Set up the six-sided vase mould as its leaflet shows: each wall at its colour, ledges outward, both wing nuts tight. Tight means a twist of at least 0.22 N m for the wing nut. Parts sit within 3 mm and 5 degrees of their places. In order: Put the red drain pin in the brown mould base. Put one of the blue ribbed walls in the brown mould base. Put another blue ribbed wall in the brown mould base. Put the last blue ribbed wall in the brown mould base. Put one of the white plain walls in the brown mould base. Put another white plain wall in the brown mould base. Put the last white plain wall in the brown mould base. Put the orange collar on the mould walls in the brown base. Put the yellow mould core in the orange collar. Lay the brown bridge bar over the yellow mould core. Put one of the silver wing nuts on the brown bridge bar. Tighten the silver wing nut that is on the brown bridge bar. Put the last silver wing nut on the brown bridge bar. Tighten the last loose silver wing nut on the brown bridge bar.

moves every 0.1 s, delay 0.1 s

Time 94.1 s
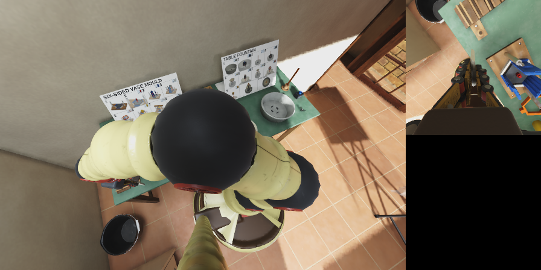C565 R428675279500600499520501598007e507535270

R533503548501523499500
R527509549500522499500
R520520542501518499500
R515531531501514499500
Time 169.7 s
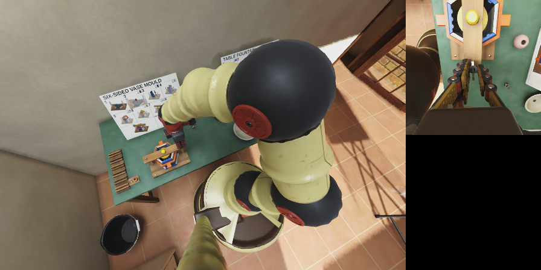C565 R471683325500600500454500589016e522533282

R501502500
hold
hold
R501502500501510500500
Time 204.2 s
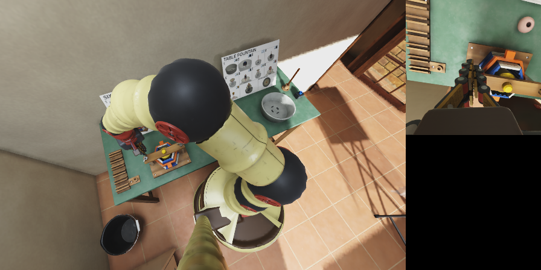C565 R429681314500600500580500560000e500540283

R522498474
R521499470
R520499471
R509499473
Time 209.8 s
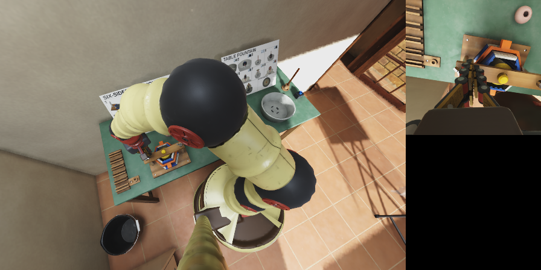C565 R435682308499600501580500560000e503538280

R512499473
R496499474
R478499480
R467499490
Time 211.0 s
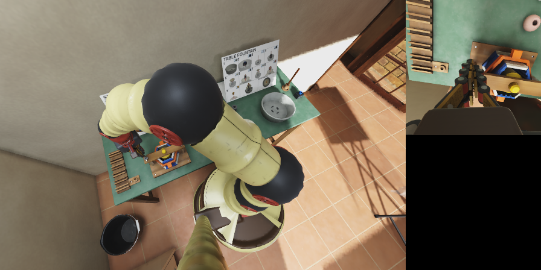C565 R426683314500600499580501560000e497541284

R527498488
R523498475
R519499470
R516499470
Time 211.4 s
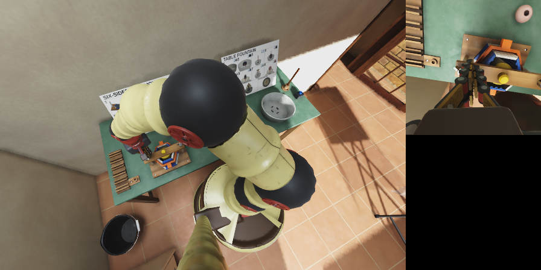C565 R435683307500600500580500560000e503538280

R510495479
R505490491499500500532
R495487500
R487489505
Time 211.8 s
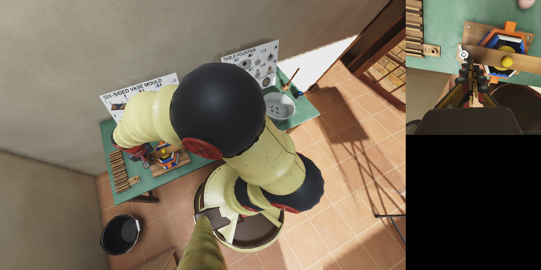C565 R436680303500600500580500560000e506536278

R482493506
R482496506
R488497503
R495497501
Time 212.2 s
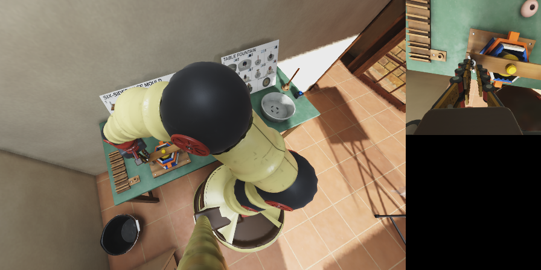C565 R430679305500600500580500560020e502538279

hold
hold
hold
R501499500501489500500
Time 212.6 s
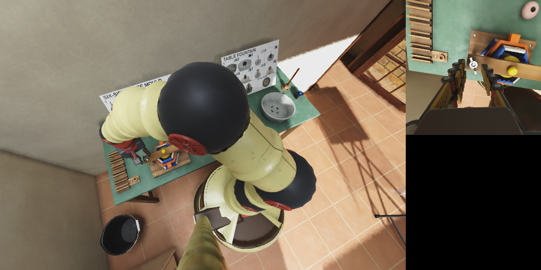C565 R429678305500600500580500560032e502538279

R500499500501477500500
R501498499500463500500
R501498499500455500500
R502498499501450500500
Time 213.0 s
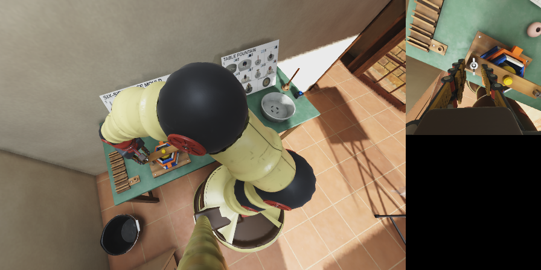C565 R429679305500600500546500589032e502538279

R502498499501448500500
R501498499500447500500
R501498500500448500500
R501499500501448500500
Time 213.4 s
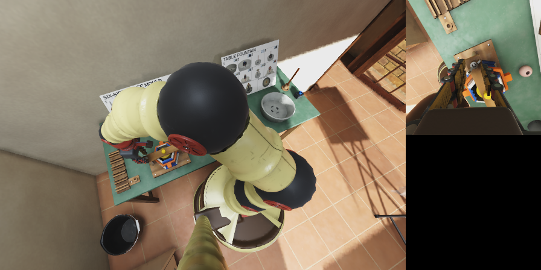C565 R429679305500600500476500597032e501538279

R501499499501448500500
R501498498500448500500
R501498499500448500500
R502498500501448500500
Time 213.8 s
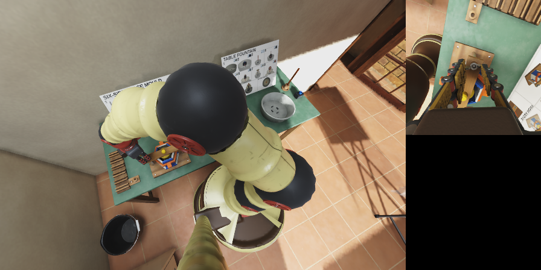C565 R429679305500600500418500557032e501538279

R502499500501448500500
R501498499500448500500
R501498499500448500500
R501498499500449501500
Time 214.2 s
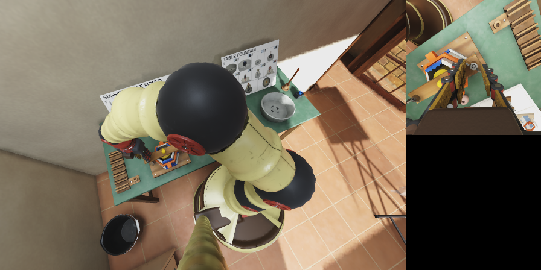C565 R429679305500600500401500489032e501538279

R502498499500453501500
R502498499501463500500
R501498500501474500500
R501499499500486500500
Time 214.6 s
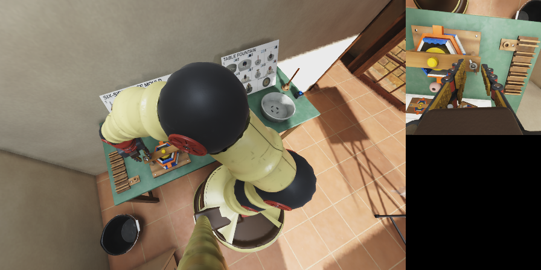C565 R429678305500600500420500440032e502538279

hold
hold
hold
R501504499
R501511499
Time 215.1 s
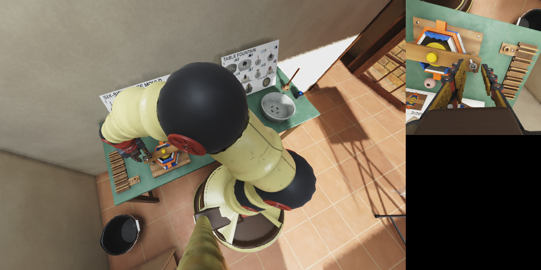C565 R429679305500600500423500436032e501538279

R502515499
R501512500
R502507500
hold
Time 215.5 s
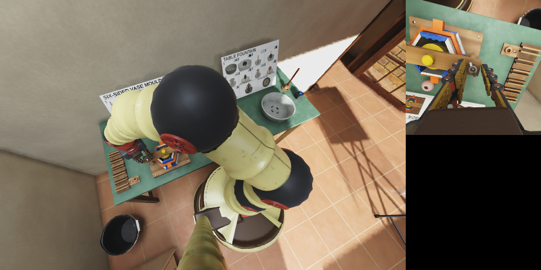C565 R429684305500600500423500436032e498540280

hold
R501498499500500500475
R501498499
hold
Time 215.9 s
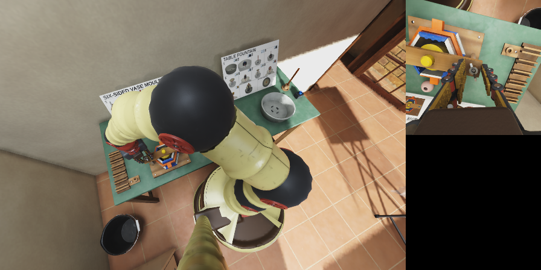C565 R429685305500600500423500436032e498540280

hold
hold
hold
hold
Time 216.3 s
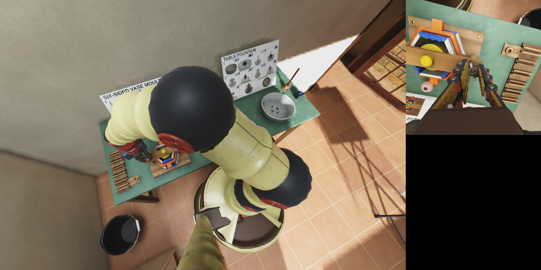C565 R429685305500600500423500436017e498540280

hold
hold
hold
R502498499500519500500
R502498499500537500500
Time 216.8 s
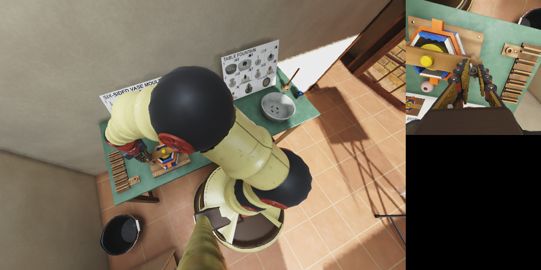C565 R429685305500600500422500437016e498540280

R502498499500548500500
R503498499500548500500
R503498499500549500500
R503498499500549500500
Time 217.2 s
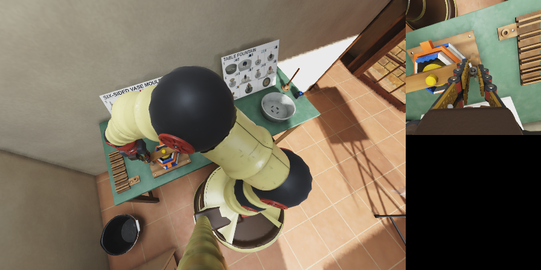C565 R429685305500600500400500495016e499540280

R503498499499549500500
R503499499499548500500
R504499498499548500500
R504499498499547500500
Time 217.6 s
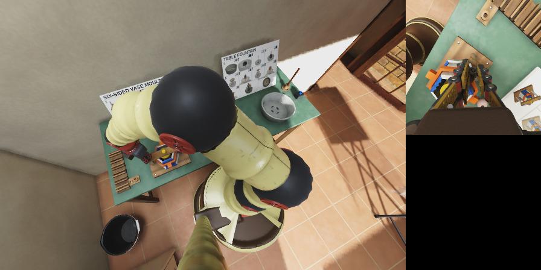C565 R429685305499600500419499558016e499540280

R504499498499542500500
R504499498499535499500
R504499498499530499500
R504498497499529499500
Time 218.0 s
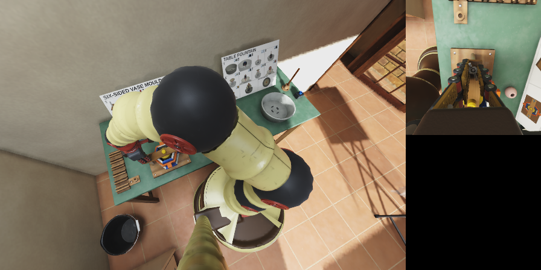C565 R430685305499600501460499592016e499540280

R504498497499529499500
R504498497499528499500
R504498497499519500500
hold
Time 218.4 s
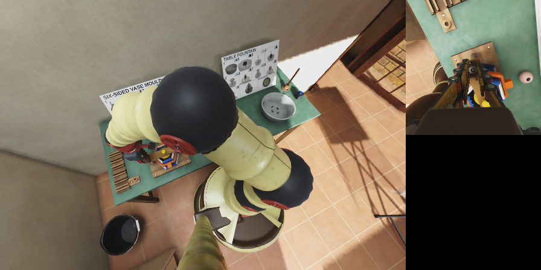C565 R430685305500600501495498600017e499540279

R503499498498503499500
R503499498498502499500
hold
hold
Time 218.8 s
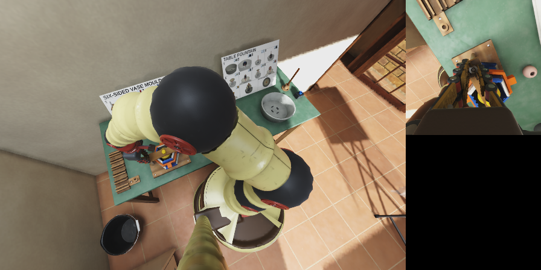C565 R430685305499600501498499600017e499540279

hold
hold
hold
R501498499500500500500
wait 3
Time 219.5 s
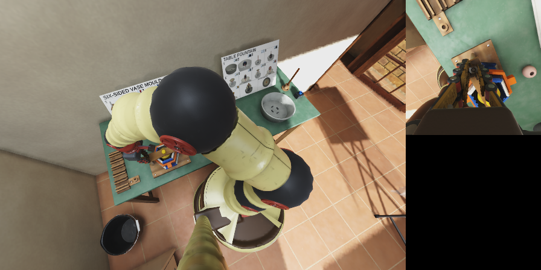C565 R429685305499600502498498600017e499540280

R501498499500500500500
hold
hold
hold
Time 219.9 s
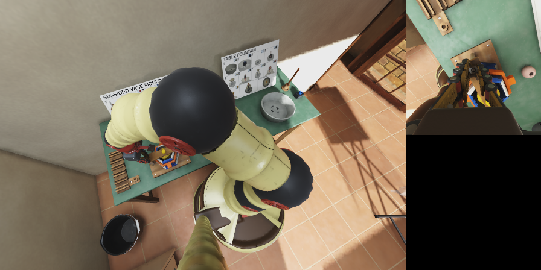C565 R429685305500600502497498600016e499540280

R501498499499501500520
hold
hold
hold
hold
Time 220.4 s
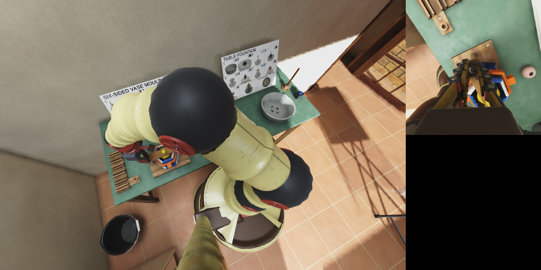C565 R429685305500600502497498600019e498540280

hold
R502499500
hold
R502496499
